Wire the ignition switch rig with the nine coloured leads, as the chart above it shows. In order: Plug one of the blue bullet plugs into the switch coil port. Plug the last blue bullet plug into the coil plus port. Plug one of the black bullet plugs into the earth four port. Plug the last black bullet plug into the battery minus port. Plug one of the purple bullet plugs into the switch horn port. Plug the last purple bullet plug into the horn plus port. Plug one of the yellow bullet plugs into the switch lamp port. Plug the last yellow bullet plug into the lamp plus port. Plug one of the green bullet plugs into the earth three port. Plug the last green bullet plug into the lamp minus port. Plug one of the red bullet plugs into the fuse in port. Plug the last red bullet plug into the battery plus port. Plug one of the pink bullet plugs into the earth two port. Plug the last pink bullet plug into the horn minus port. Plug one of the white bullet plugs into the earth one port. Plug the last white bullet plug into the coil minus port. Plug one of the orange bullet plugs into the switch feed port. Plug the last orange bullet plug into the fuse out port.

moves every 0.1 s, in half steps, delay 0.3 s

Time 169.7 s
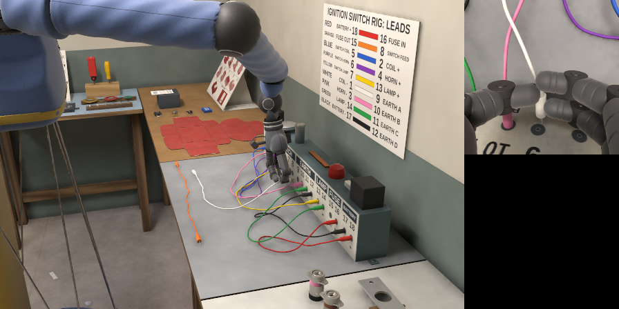C522 R538668614514598489480514597000t500487659i515503660m485513661e499534532

R510498504t500517489m500484491
R509498505e502498510
R506496502t500518488i500487492
Rt500519487i500486491m500483490
hold
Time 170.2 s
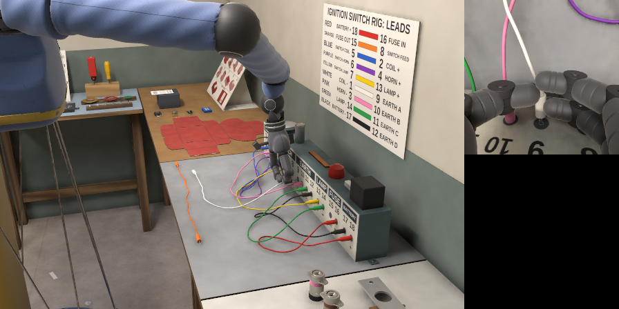C522 R542669614516598489484514598000t500487659i515503660m485513661e499535533

hold
R510494504
R517494505
R520494507
R523494507501502499500
hold
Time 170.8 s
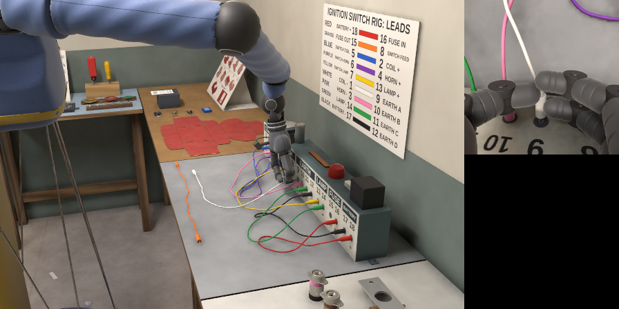C522 R543669615516598489484514598000t500487659i515503660m485513661e499535534

hold
R506496502
R497496500
R496496499
hold
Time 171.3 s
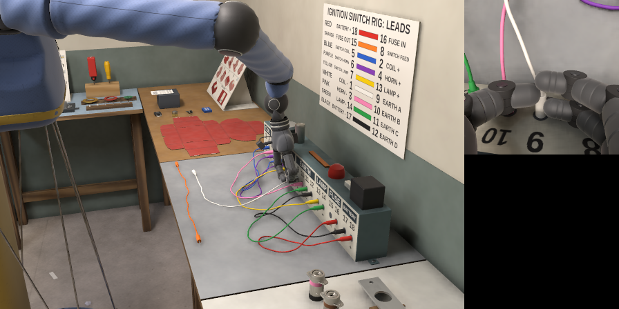C522 R544668615515598489484513598000t500487659i515503660m485513661e499535534

hold
Rt500517489i500489492m500485491
R496492502t500507494i500500496m500493494
R487474502500494500500t500496499i500512499m500503498
R471456506500484500500t500491501i500516500m500506499
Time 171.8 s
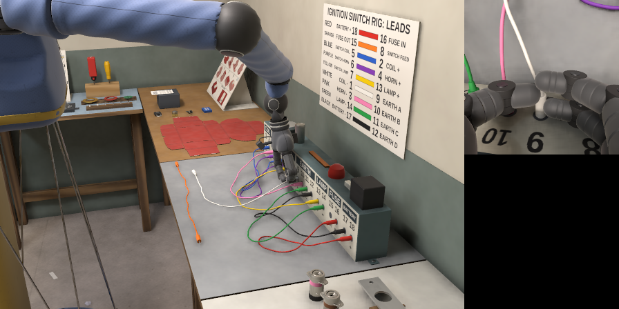C522 R544668615516598489484513598000t500487659i515503660m485513661e499535534

R442456518502462504500t500491501i500516501m500508500
R417472530502442507500t500494500i500509501m500506500e497476479
R401488543502432510500m500502500e500484494
R394494556502432510500i500499500e502492510
R390500563500434508500i500499500e504502525
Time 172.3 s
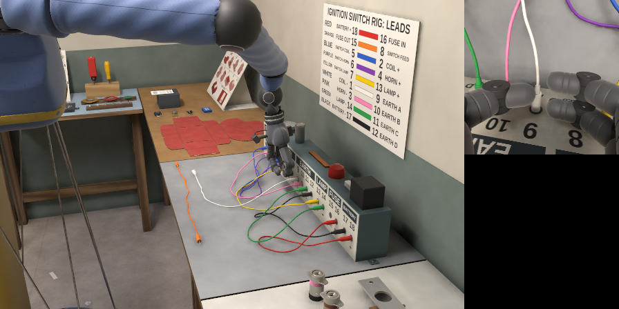C522 R538662616516598492471513595014t500480660i515517660m485518660e499530530

R392502564500436508500e506500535
R392504564499438510500t500501500
R392500567498438509500
R393500566498438509500
R393502566495438509500
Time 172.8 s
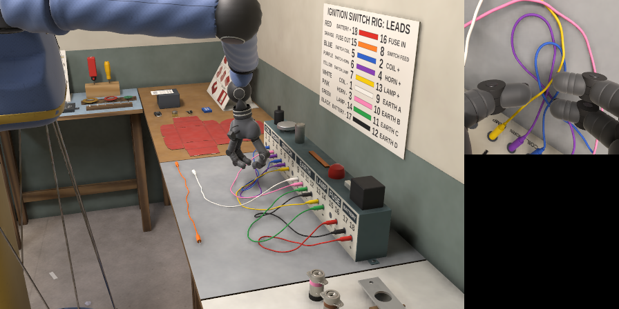C522 R511661631512599501421509561019t500478659i515520660m485520660e500527534

R393506566495438509500e506504583
R396512563496442507500e502504591
R407528554496450504500
R423544544496460504500
R445548532497474503500
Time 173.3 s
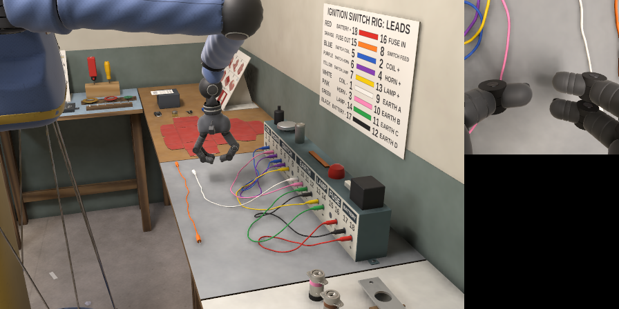C522 R483662648504600502400503508018t500479658i515520660m485520660e502528553

R466536520499484501500
R481518510
hold
R499498501
hold
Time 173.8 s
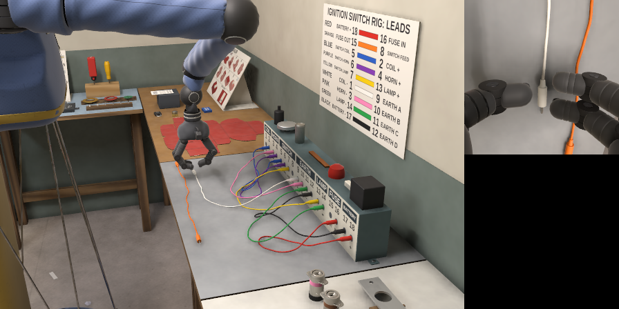C522 R465673658500600500403500474018t500479658i515520660m485520660e501535572

hold
hold
R499514504500498500500
R499528507500496500500
R498534506
R497528503t500504500i500496500m500496500
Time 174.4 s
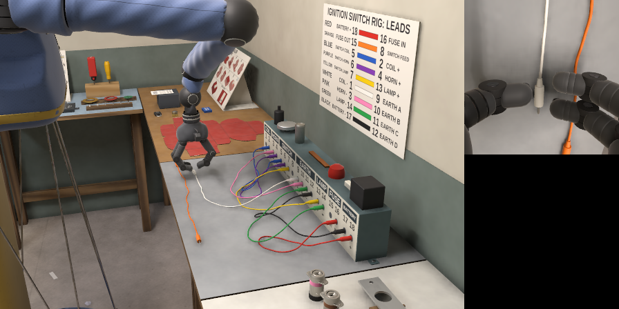C522 R464673658500600500403500475018t500479658i515520660m485520660e501536572

R499516501i500495500m500495500
Rt500504500m500495500
Rt500504500i500495500m500495500
Ri500495500m500495500
Rt500503500i500495500m500495500
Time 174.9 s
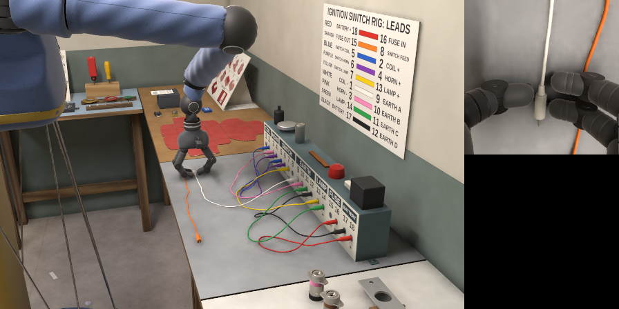C522 R465681659500600500404500473013t500482658i515517660m485517660e500541573

Rt500499500i500495500m500500499
Ri500495500m500501500
Ri500495500
Ri500495500
Ri500494500
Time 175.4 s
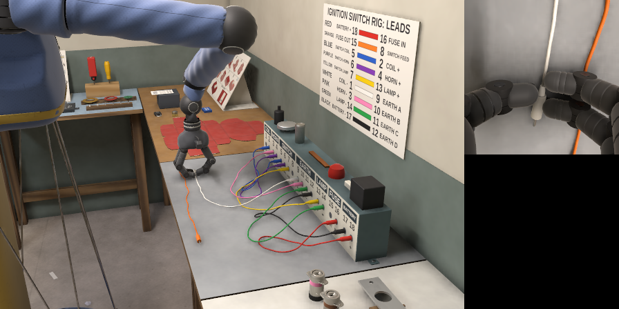C522 R465681659500600500404500473004t500485659i515511660m485512661e500541573

Rt500506497i500496497m500496498
Rt500510495i500495495m500492496
Ri500496496
R499494501m500493497
R500470503500502500500
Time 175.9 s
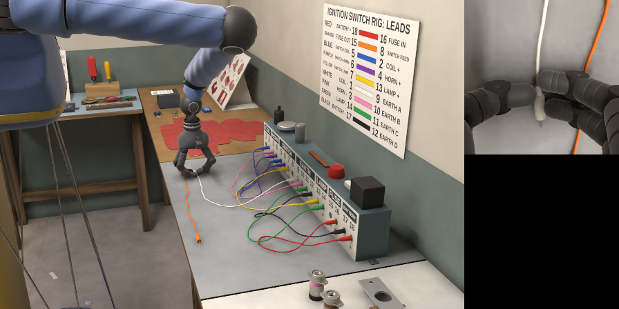C522 R465681659500600500404500473002t500484659i515504661m485513660e500541573

R506444508500510500500t500508496m500492497e505462497
R530422524503528497500i500495498
R555416541502548494500t500509495i500494497m500491496
R570434551501564493500t500510494i500493496m500490495
R576462559501574493500i500493496
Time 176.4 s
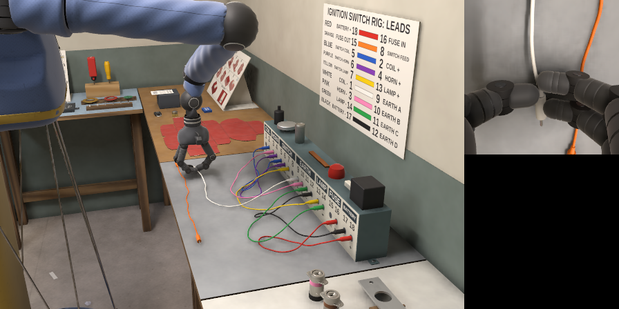C522 R466673660500600501402500478000t500486658i515505659m485513660e501534572

R577484561501578493500t500511494i500493496e494510540
R576494559501580493500i500492496m500489495e492516549
R574498558500578492500t500512493i500492495e489518557
R574500558498578490500m500488494e486494576
R577496561497578489500t500513492i500491495e481486590
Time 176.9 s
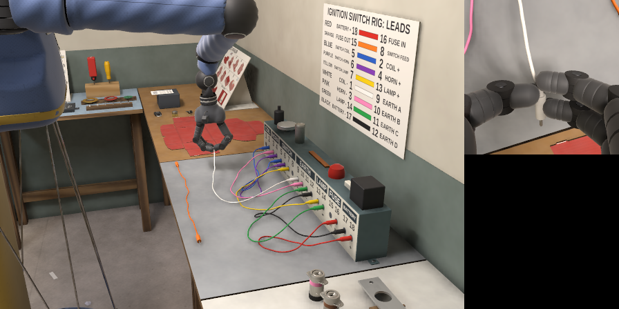C522 R484661673505600500406505533000t500486658i515504659m485512660e501532577

R577498561497576489500i500491494m500487493e477488592
R573514554497566492500t500514491i500490494e473502594
R569524548497554495500m500486493e470518585
R557528535498534496500t500515491
R541526523498516496500t500515490i500490493m500486492
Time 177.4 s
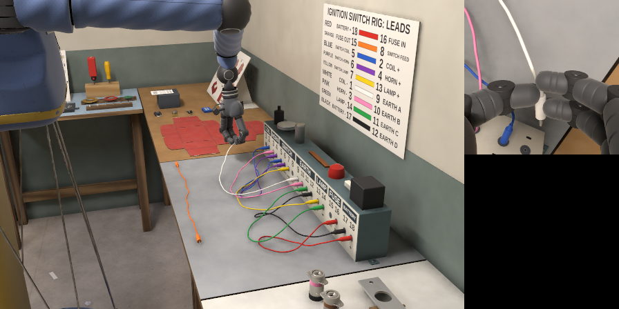C522 R505662688509599492452511587000t500487659i515503659m485512661e496531597

R520514510501506496500
Rt500516489i500489493m500485492
Rt500516490
R497498500t500513492i500492495m500488494
R499500501t500509495i500494497m500491496
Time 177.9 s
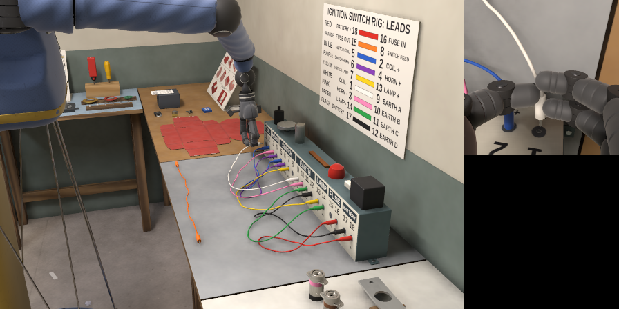C522 R519668696508599488480514597000t500487659i515503659m485512661e491536611

R502502504500504500500
R506504505499508501500
R509502505
R507498504
R511496502
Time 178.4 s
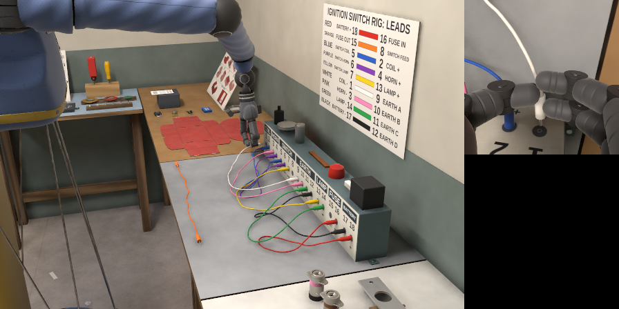C522 R519668696509599488480514597000t500487659i515503660m485512661e491536612

R513496503
R514496505
R517496505t500511494m500490495
R517498505t500512492i500492494m500489494
R517498505t500514491i500490494m500487493
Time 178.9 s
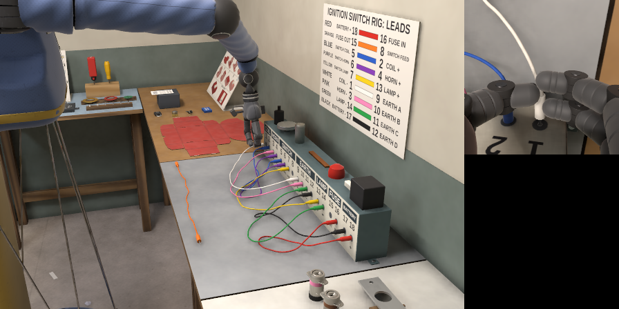C522 R522669697508599487482514597000t500487659i515504660m485512661e490537614

R514496505t500516490i500489493m500486492
Rt500517488i500488492m500485491
R501498501t500519487i500487491m500483490
R494498500
R493498499
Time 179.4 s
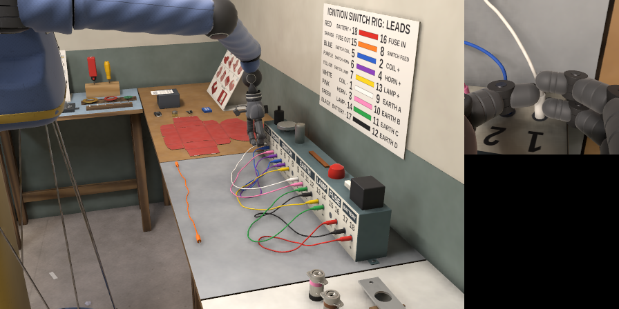C522 R525669698508599487482514597000t500487659i515503660m485512661e489538615

hold
hold
Rt500516489i500489493m500485492
R494494500t500507494i500500497m500494495
R486476498500494500500t500496499i500512500m500504498
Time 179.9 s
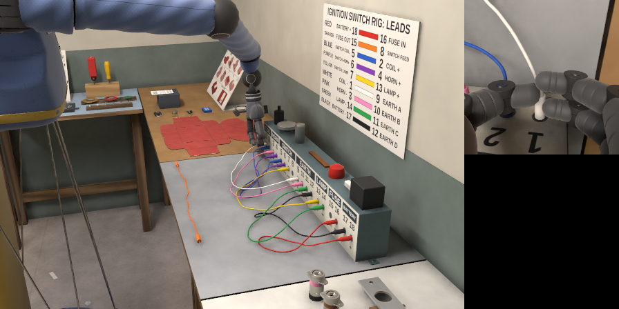C522 R524669698508599487482514597000t500487659i515503660m485512661e489537615

R470456495501484501500t500492500i500516500m500508499e512452487
R441456488503460503500t500491500i500516501m500508499e517424472
R418470478504438504500t500494500i500509501m500506501e522434460
R395488474503426505500i500503501e521472446
R384498471503424508500e520490451
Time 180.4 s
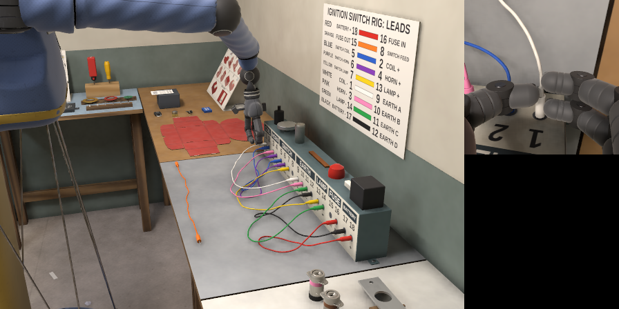C522 R522665697508599488477513596006t500484658i515512659m485514659e491532613

R378500472502424510500i500499500e513484461
R377498473500426508500t500501500e507480477
R371504471499426510500m500499500e505484486
R371504471499426510500e501482496
R374506473498428509500
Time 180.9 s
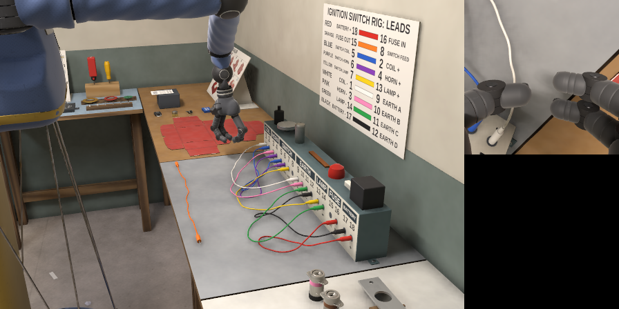C522 R495661691509600497423509564019t500478658i515520660m485520660e496521601

R378512475498432509500
R392528477498442509500
R411544480498454506500e492528527
R433548486497470503500e490532529
R456540493497482503500e494528519
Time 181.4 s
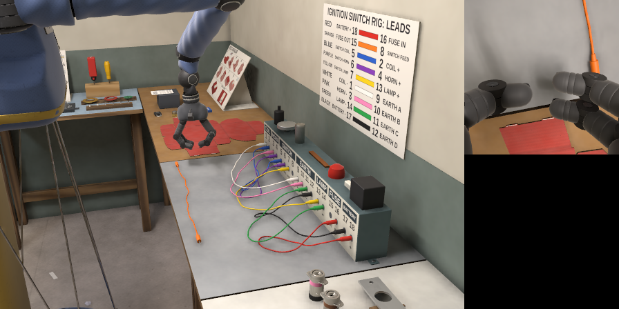C522 R462663683503600501400503503018t500479658i515520660m485519660e496517601

R477524496
hold
hold
hold
R500512503501500501500
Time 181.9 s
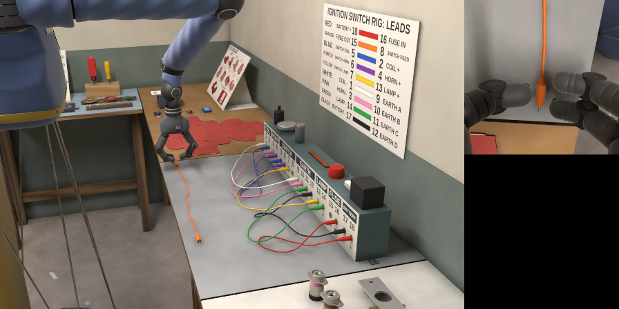C522 R447673679500600499403500477018t500479658i515520660m485519660e493523607

R500526503
R500532500
R499526501501502499500t500504500i500496500m500496500
R499514501i500495500m500495500
Rt500504500i500495500m500495500
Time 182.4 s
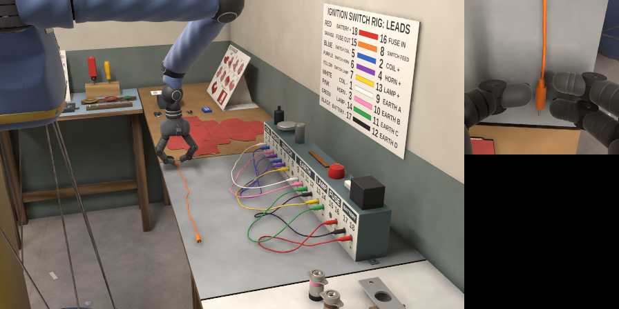C522 R447676680500600500403500477018t500479658i515520660m485519660e493526607

Rt500504500i500495500m500495500
Ri500495500m500495500
Rt500503500i500495500m500495500
Rt500499500i500495500m500499500
Ri500499500
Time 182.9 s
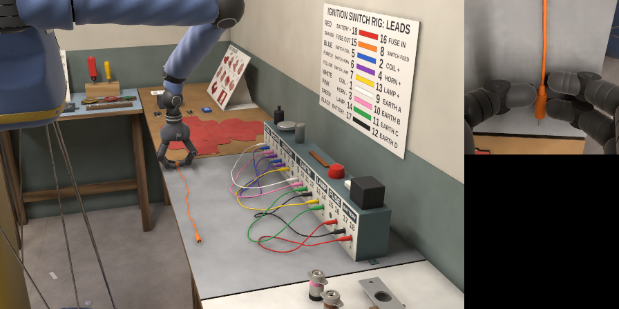C522 R447680680500600501402500478008t500484658i515514660m485514660e493529607

Rt500505497i500497498m500495498
Rt500504498i500499498m500496498
R499496499
R501476490t500504498i500498499
R504454480500502500500m500496498
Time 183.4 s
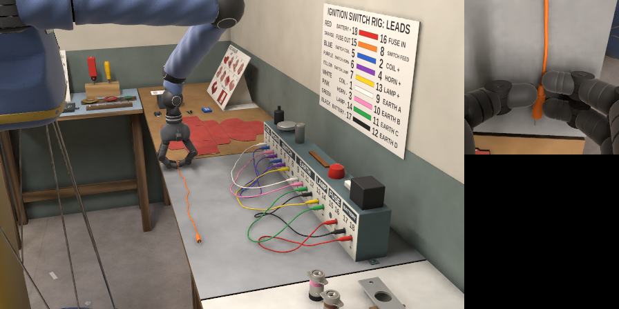C522 R447680680500600501402500478003t500485658i515509660m485511660e493529607

R514428478500510500500t500505498m500495498e516446461
R530418476500522503500t500506497i500497499e517440448
R562430464502542504500m500494498e523456414
R592456445502560504500t500507496i500496498m500494497e528478381
R608478433502564504500m500493497e526494368
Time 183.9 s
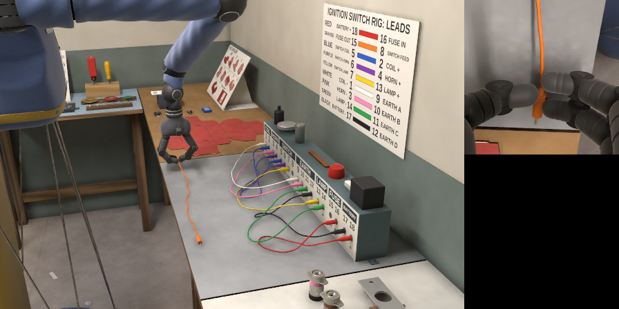C522 R449672676500600501402500481002t500485659i515509659m485511660e495522602

R611490430502560504500t500508496i500496498e518504374
R608500430503558503500t500508495i500496498m500492496e511512382
R606498431503558503500e506510385
R609494431504558501500t500509495i500495498m500491496e501510391
R608500430503558500500e498514394
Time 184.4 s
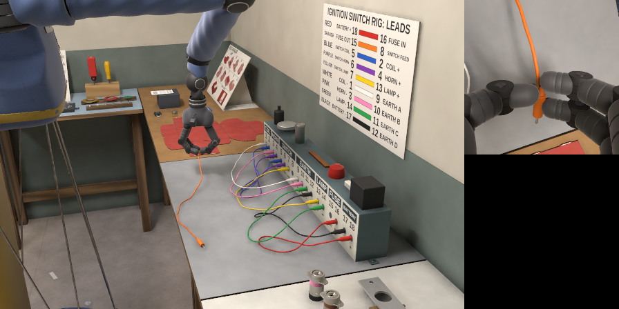C522 R475661660497600504406496534001t500486659i515507659m485511661e502516567

R608496433503556500500t500510494i500495497m500490495e495512407
R608498433503556500500e493514411
R609496431504558498500t500511493i500493496m500489494e489516416
R605502433504556498500e489518428
R595512445504548498500t500512492m500488494e491524450
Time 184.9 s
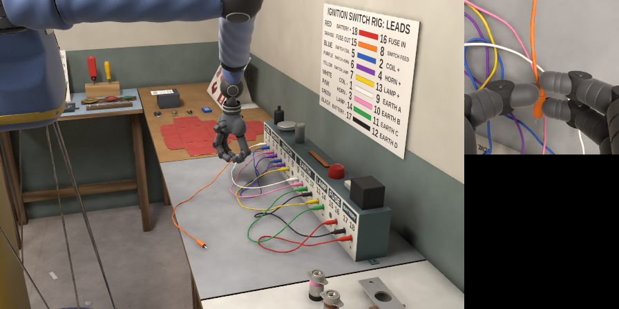C522 R501661643498600508432493573000t500486659i515507659m485511661e502518545

R583522458503538497500e494530471
R564528476501524499500e498530493
R548524492501514499500t500514491i500492495m500487493e500522506
R523516499500506497500
R506504500
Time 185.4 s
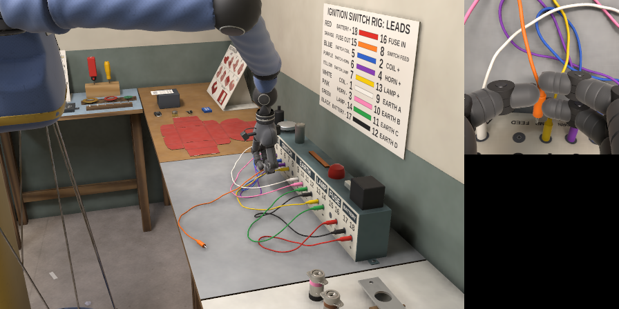C522 R529664627502599511473490596000t500486659i515506659m485511661e499523529

Rt500515490i500491494m500485492
hold
R496496502
Rt500516489i500490494m500484492
hold
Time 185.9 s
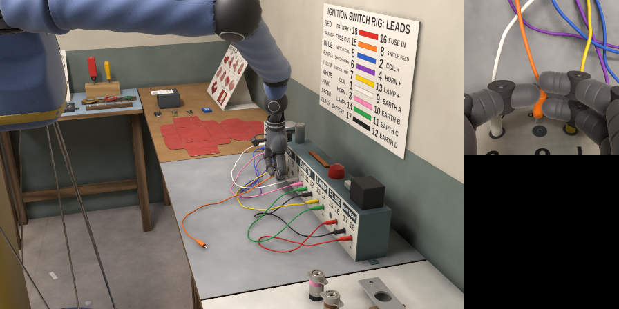C522 R536668626504599511479490597000t500487659i515506659m485511661e499525529

hold
Rt500518488i500489493m500483490
hold
hold
Rt500519487i500488493m500482490
